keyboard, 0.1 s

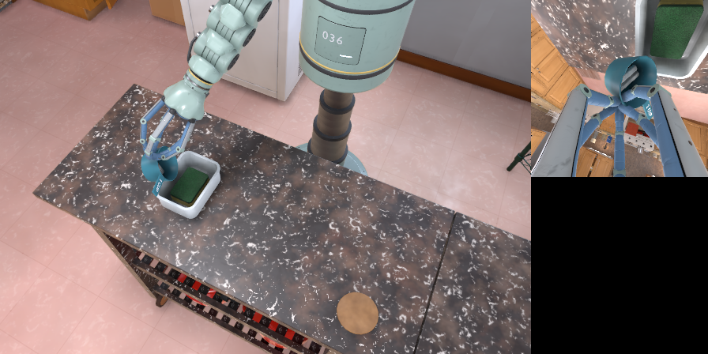R -268 773 551, -58 71 -40, 26 -30 -92, 0, tips 0 -6 189, 13 -4 191, 2 3 187, -5 6 189, -6 -2 189. Camera 948, -1 85 53, 100 1 0

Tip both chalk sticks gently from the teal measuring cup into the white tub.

> d3 f4 s2 i2 q1 j3 z2
